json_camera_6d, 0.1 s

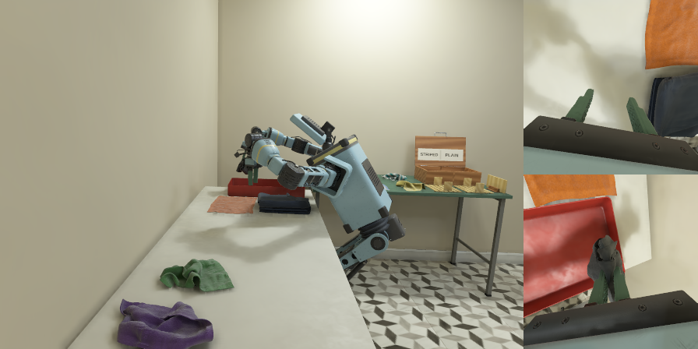R -118 -95 2531, -39 90 18, -92 -39 -4, 11. L -44 36 1886, -2 98 18, 34 -16 93, 60. Base. Camera 597, 3 -98 -19
{"right": {"position": [-0.118, -0.095, 2.531], "rotation": [-0.036, 0.185, -0.982, -0.920, -0.389, -0.039], "gripper": 0.011}, "left": {"position": [-0.044, 0.036, 1.886], "rotation": [-0.941, -0.080, 0.328, 0.336, -0.157, 0.928], "gripper": 0.060}, "base": [0.000, 0.000, 0.000]}

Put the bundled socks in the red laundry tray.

{"right": {"position": [-0.120, -0.086, 2.533], "rotation": [-0.040, 0.183, -0.982, -0.920, -0.391, -0.035], "gripper": 0.006}, "left": {"position": [-0.044, 0.036, 1.886], "rotation": [-0.942, -0.081, 0.326, 0.335, -0.156, 0.929], "gripper": 0.060}, "base": [0.000, 0.000, 0.000]}
